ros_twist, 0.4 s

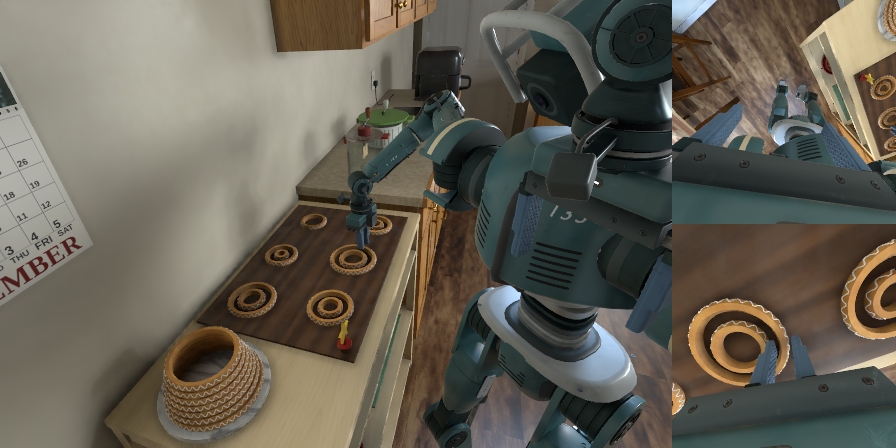R 103 -548 37, -1 0 -100, -85 -53 1, 22. L 245 154 470, 0 0 -100, 0 -100 0, 110. Base. Camera 552 310 715, -33 -78 -53, -90 43 -7

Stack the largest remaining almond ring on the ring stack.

right_twist: {linear: {x: -0.001, y: 0.001, z: -0.037}, angular: {x: 0.00, y: 0.00, z: 0.00}}
right_gripper: {position: 0.022}
left_twist: {linear: {x: 0.000, y: 0.000, z: 0.000}, angular: {x: 0.00, y: 0.00, z: 0.00}}
left_gripper: {position: 0.110}
cmd_vel: {linear: {x: 0.000, y: 0.000}, angular: {z: 0.000}}
